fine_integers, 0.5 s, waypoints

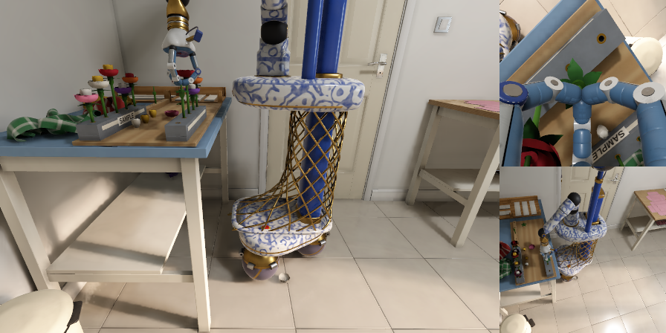R 364 365 953, -1 28 -96, 94 32 8, 0, tips 0 -10 133, 6 4 133, -5 2 133. Base. Camera 167 1120 1015, -1 -92 -39, -100 1 1
36446,36461,95332,-17037,-24083,-3304,0,0,-953,13280,646,360,13334,-525,237,13274,0,0,0

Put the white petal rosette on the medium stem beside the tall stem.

36450,36480,95265,-17037,-24084,-3303,578,0,-1351,13295,908,479,13347,-774,355,13287,-3,0,0
